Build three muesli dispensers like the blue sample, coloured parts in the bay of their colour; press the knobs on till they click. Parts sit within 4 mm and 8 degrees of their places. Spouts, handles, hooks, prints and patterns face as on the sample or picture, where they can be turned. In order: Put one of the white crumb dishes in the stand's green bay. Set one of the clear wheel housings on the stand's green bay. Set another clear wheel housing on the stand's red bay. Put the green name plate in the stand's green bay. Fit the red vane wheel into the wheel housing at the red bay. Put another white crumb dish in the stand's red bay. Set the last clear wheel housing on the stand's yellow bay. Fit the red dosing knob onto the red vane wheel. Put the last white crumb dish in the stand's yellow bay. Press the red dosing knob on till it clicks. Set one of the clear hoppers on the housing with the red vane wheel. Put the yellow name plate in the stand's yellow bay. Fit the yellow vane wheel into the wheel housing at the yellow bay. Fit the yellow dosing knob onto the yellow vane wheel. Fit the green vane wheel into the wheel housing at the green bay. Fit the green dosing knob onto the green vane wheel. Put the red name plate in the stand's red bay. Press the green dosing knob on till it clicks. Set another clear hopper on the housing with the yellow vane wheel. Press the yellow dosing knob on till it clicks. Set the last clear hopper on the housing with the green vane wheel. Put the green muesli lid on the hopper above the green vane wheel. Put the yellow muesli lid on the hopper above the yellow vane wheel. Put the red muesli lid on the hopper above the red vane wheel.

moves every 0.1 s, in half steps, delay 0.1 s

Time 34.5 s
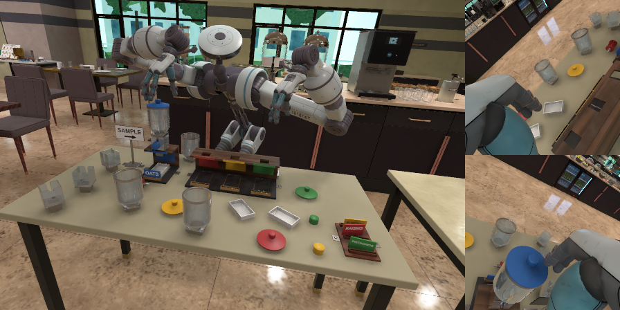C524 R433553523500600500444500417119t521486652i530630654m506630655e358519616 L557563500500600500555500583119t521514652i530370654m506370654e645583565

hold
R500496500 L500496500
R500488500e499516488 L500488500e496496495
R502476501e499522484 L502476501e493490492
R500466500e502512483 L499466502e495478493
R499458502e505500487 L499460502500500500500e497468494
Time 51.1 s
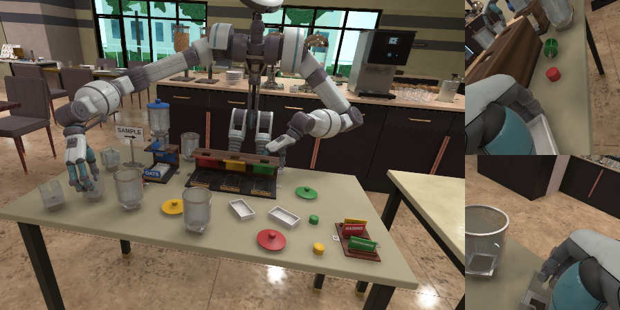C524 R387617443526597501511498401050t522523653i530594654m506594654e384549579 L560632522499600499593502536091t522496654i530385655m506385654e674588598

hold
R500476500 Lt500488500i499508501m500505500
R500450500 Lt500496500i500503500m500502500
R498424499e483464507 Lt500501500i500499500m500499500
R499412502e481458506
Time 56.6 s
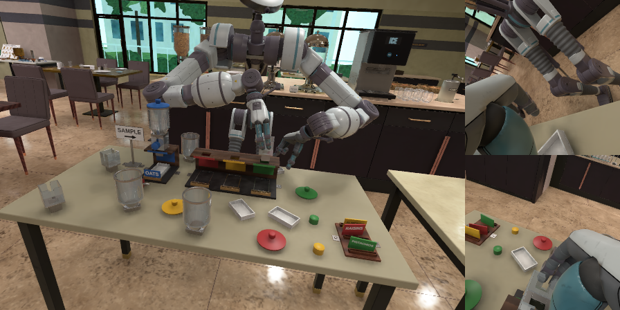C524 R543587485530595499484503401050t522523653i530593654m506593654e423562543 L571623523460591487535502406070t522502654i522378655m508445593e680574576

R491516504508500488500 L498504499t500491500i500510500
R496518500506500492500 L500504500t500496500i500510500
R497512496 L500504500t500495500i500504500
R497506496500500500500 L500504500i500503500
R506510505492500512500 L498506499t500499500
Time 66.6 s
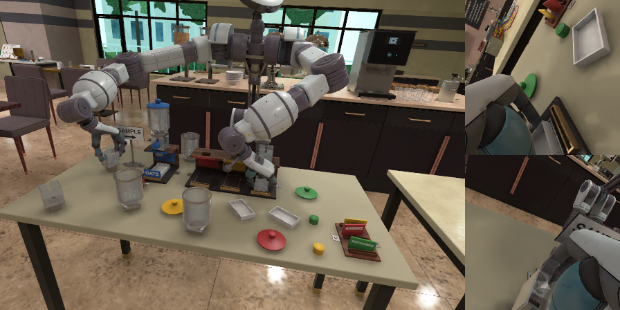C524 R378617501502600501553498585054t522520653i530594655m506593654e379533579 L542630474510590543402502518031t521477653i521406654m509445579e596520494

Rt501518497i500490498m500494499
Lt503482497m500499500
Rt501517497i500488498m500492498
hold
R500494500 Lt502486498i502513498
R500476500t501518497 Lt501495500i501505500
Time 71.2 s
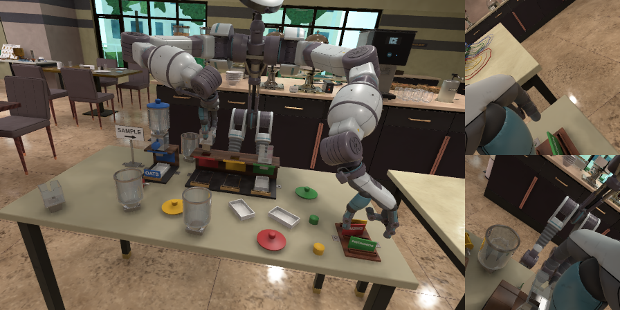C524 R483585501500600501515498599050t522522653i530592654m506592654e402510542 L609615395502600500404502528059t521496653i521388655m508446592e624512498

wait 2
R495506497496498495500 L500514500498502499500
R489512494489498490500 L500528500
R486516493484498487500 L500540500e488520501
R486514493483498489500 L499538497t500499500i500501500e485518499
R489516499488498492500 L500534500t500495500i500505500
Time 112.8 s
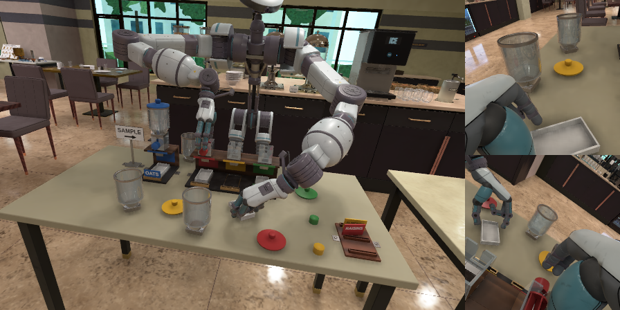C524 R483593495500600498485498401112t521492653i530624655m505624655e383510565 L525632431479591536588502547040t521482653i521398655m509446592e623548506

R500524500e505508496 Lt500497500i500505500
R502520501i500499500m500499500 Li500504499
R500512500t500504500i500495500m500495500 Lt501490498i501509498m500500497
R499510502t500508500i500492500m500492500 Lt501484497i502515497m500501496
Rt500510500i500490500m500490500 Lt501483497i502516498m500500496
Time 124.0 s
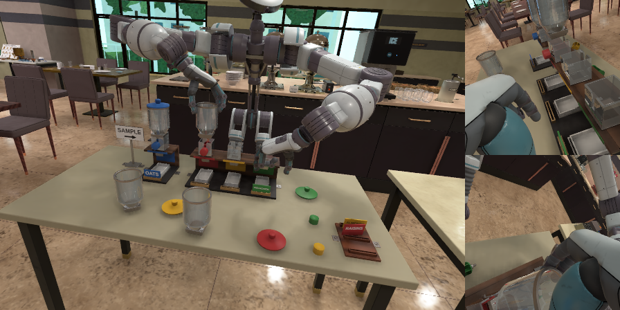C524 R482560499514594468593498536079t521508653i530607655m506608655e375493582 L549601454503596528599500489059t521496653i521388655m509446593e647529511

L601496449487500503500e538492522
L601500449488498501500e534494522
L601502449488498501500e530496520
L601502449486500502500e525494517
L602508451486500502500e522496514
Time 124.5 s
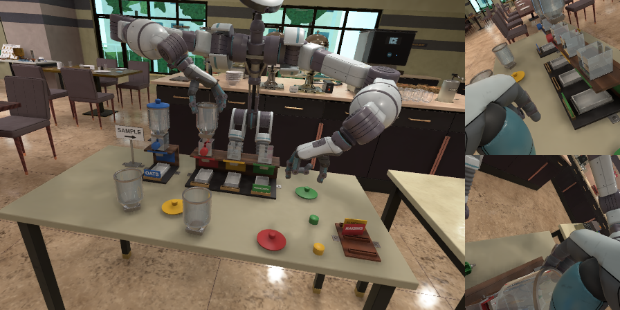C524 R482560499514594468593499536079t521508653i530607655m506608655e375492582 L575601440501598517599501490059t521496653i521388655m509446593e656527516

L601508449488498501500
L601514449488498501500
L598520449487498503500
L597524451486498502500e502510501
L587532457488498501500e495508497
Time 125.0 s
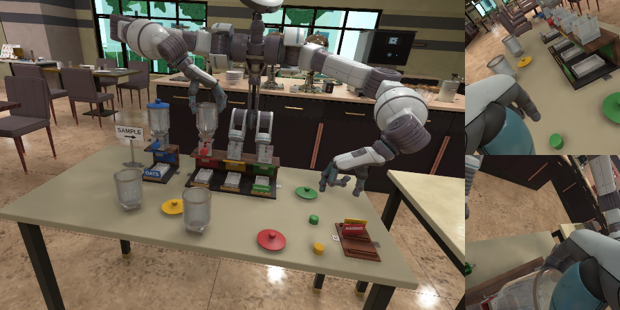C524 R482560499514594468593499536079t521508653i530607655m506608655e375492582 L601604427498600507600503491059t521496653i521388655m509446593e660529520

L573534463489500499500
L546544476494500499500
L521546486
L505534496
hold
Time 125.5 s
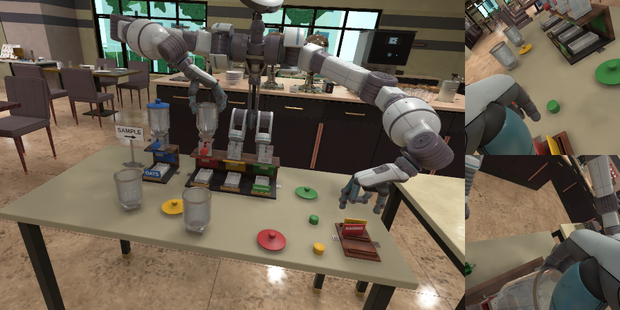C524 R482560499514594468593499536079t521508653i530607655m506608655e375492582 L615615420497600501600503491059t521496653i521388655m509446593e657533518

hold
L499498502498500499500
hold
hold
R504504493506500505500 L499516497
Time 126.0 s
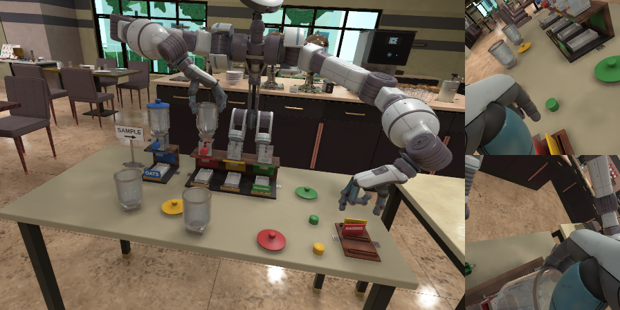C524 R482560499514594468593499536079t521508653i530607655m506608655e375492582 L615615420498600500600502491059t521496653i521388655m509446593e657534518

R509510487515500510500 L498530495
R514512482519500512500 L498542495
R514512482519502512500 L498544495t500498500i500501500
R508512488511502510500 L499536497t500494500i500505500
R505510494506500505500 L498526499t500491500i500508500e486506493
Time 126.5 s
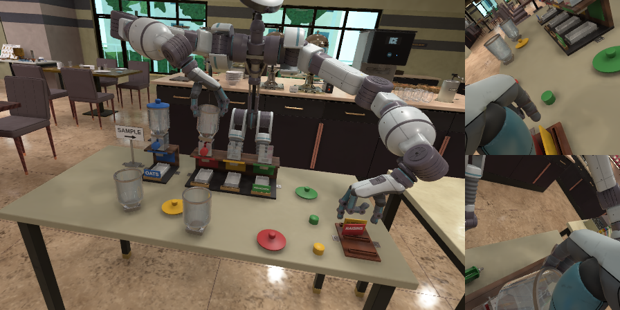C524 R484563496506598481593502536079t521508653i530607655m506608655e380490572 L615624419498600501600502491058t521495653i521389655m509446593e653538517

R504506497 L499512502499502497500t500489500i500510500
R504504497500500500500 L500504500t500490500i500510500
R498508504493500496500 L500502500500500500500t500497500i500504500m500500499
R492512512487500491500 L500502500t500491499i501509499m500500496
R485514519484500487500 Lt501484499i502516499
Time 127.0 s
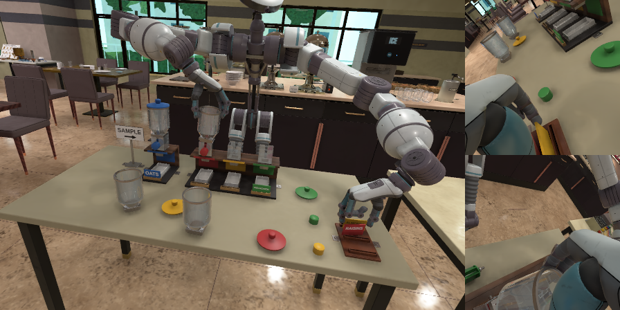C524 R485564496505598479593502536079t521508653i530607655m506608654e381489570 L614626419498600500600502490043t521486653i521398655m509446592e651538516

R483512520484500487500e471522552 Li502516499m500500496
R489510512e483510532 Lt501481498i502519498m500500496
R498506504497498496500t503519499 Lm500500496
Lm500500496
R501506498 Lm500500496
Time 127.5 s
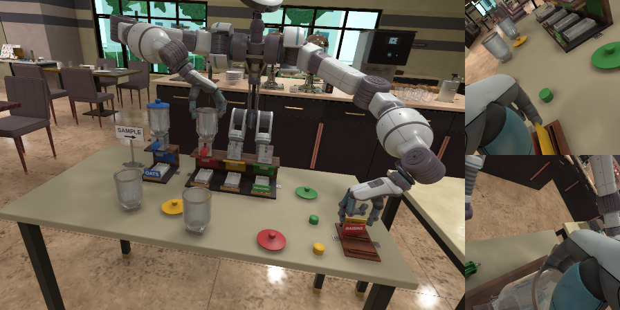C524 R483565499512595470593499536079t521508653i530606655m506608654e376493579 L614626419498600500600502490042t521484653i521400655m509445585e651538516

hold
Lm500500496
R500498500
R501486498
R501482498 Lm500499498
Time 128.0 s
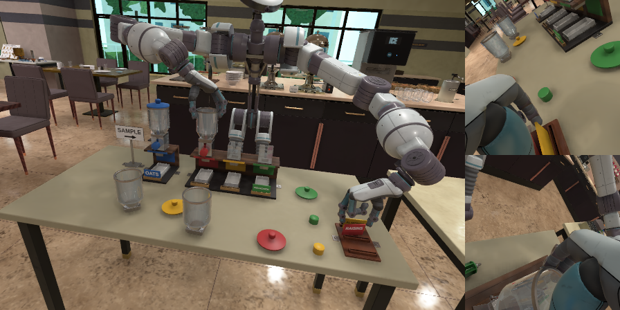C524 R482565499512595471593499537079t522508653i530607655m506608654e376493579 L614626419498600500600502490042t521484653i521400655m509445580e650538516

hold
hold
R500498500
hold
R504498497504500502500
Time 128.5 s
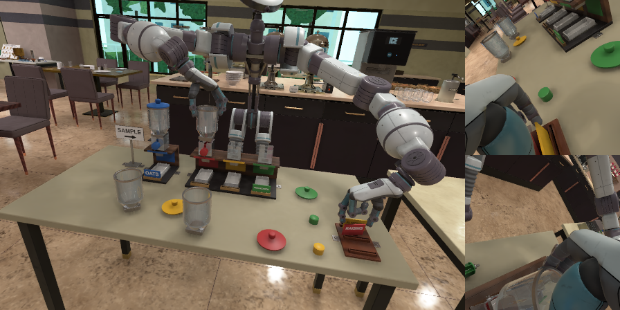C524 R482563499512595471593499537079t522508653i530607655m506608655e376493579 L614626419498600500600502490042t521484653i521400655m509444578e651538516

R506498492511502506500
R510498485515502510500
R511498483517502511500
R512502486515500510500
R506508492510500507500e521486468
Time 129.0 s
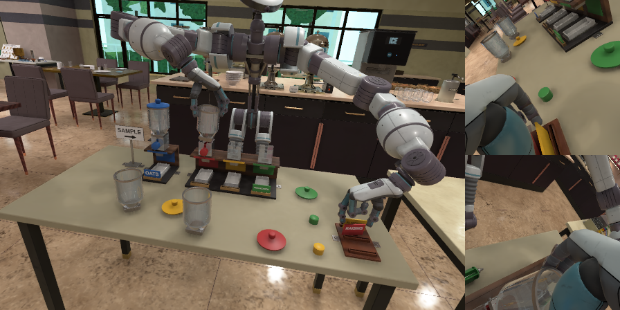C524 R484563496506598481594501535079t522508653i530607655m506608655e380490572 L614626419498600500600502490042t521484653i521400655m509444578e651538516

R505510496t500519499
R505504496
R501500498496500498500
R494504508490500493500
R488508519485500490500
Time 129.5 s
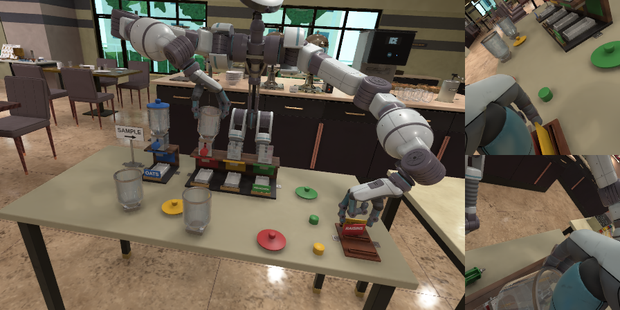C524 R485564495504598483593502536079t521508653i530607655m506608655e382489568 L614626419498600500600502490042t521484653i521400655m509444578e651538516

R484510523484500487500
R487506516487498491500
R494502508492498494500
R500500500
hold
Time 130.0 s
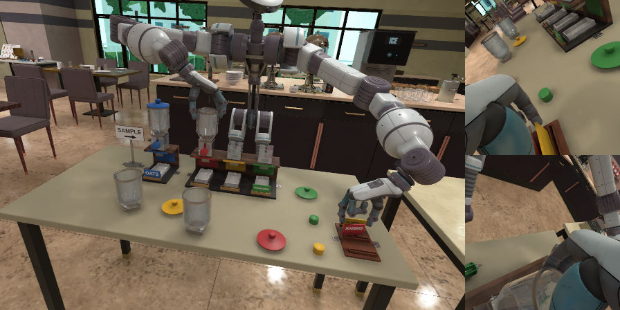C524 R483566498512595472593499536079t521508653i530607655m506608655e376494578 L614626419498600500600502490042t521484653i521400655m509444578e651538516

hold
hold
hold
R495502504t500514500i500491500m501495500 L500476500
R492506507498500499500t500505500i500497500m500498500 L495454502
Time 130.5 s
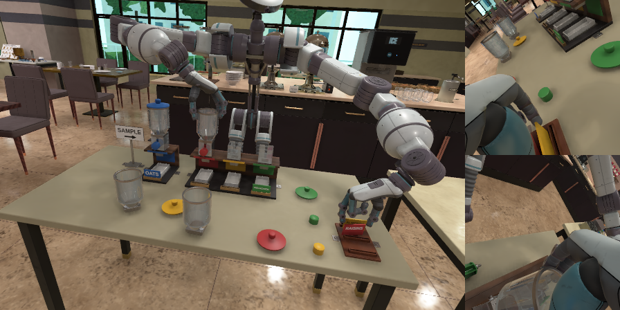C524 R483566498512595472593499536079t521508653i530607655m506608655e376494578 L614626419498600500600502490042t521484653i521400655m509444578e651538516

Rt500499500i500501500m500501500 L472444515
R495502504498500499500 L442456529
Ri500501500m500501500 L416470540500502500500e532482517
Rt500499500i500501500m500501500 L401482543e523486512
R501500498t500497500i500503500m500503500 L394490549502502501500e514492507
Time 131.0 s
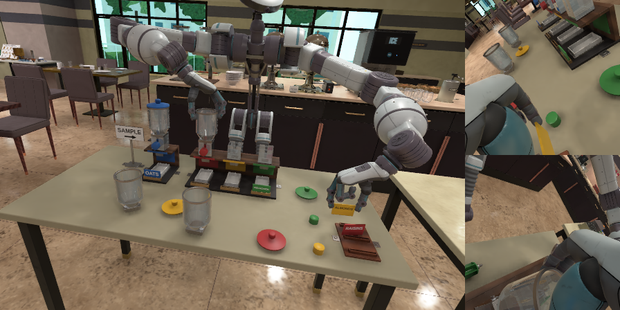C524 R482566499513595471593498536083t521506653i530608655m505610655e375495580 L601615425499600500599501490042t521484653i521400655m509444578e658533520

Rt500494500i500506500m500507500e501492498 L394494549e506498505
R500498500t500492500i500509500m500510500 L394494549501502503500
R499494502t500491500i500510500m500510500 L395496551
R498478504m500505500 L395498551500502500500e490500493
R497454505 L394496549500502500500e484496487
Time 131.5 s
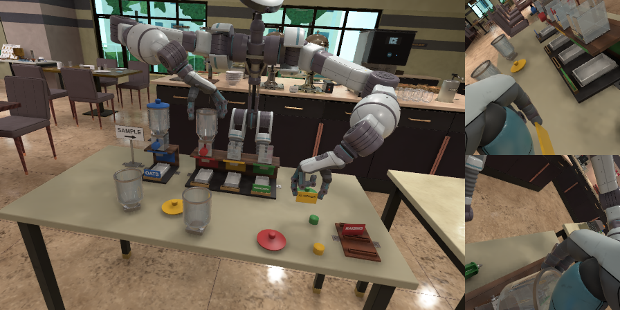C524 R482566499513595471593498536105t521496653i530620655m505621655e375494580 L574614438499600500599501488042t521484653i521400655m509444578e660533521

R495430509 L394494549e479498485
R490424515503504499500 L394498553501502503500e475504483
R466440532509516496500 L395498551e472502481
R439466549514526491500t500503500i500499500m500499500 L396496550499502502500e467502476
R416486562517532489500t500503501m501500500 L393496550e460502473
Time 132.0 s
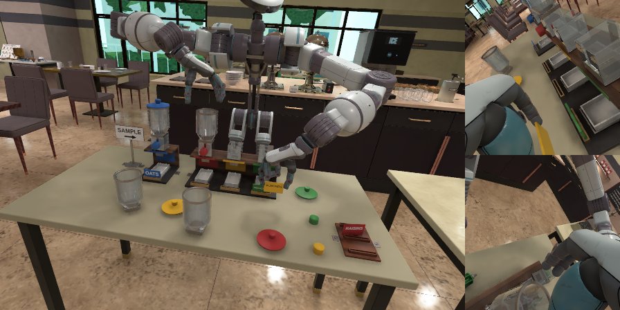C524 R477550505513596474595495530107t521494653i530622655m505622655e373489587 L547613450499600500599502487042t521484653i521400655m509444578e654532516

R409496568519534490500t500508502i500496501m501498500 L391494550500502500500e456504473
R411508569520536492500t500501500i500499500m500498500 L393496550e451504473
R417526565522538493500t500505500i500497500 L398502549501502503500e448504473
R425546558522540493500t500510501i500494501m500497500 L408508547
R430564552523542494500t500497500i500501500m500499500 L421514540500502500500
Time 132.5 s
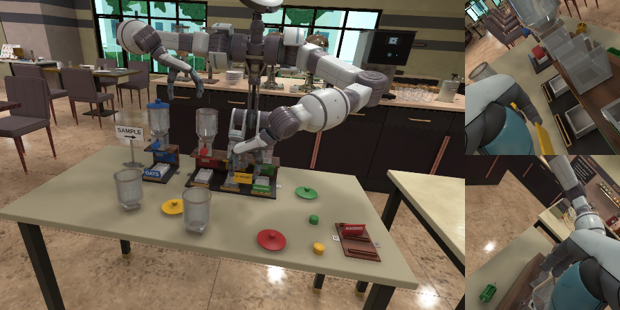C524 R455552522514598486599485496097t521501654i530618655m506620655e364498620 L519612463498600500599502485042t521484653i521400655m509444578e642533509

R441584544522542496500t500494499i500503499 L449532534500502500500
R453594534521540498500 L475540523
R465602525521536499500 L494530511
R474606520518536500500
R475608518518534500500 L502500496
